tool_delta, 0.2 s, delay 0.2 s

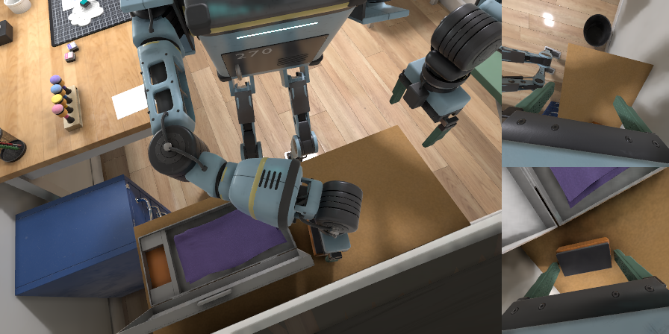R 97 690 145, 1 100 -1, -12 1 99, 101. L 283 544 351, 0 100 0, 35 0 -94, 110. Base. Camera 717, -10 90 42, 99 11 0

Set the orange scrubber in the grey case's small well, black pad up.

R500500500500500501479 L500500500500500500500
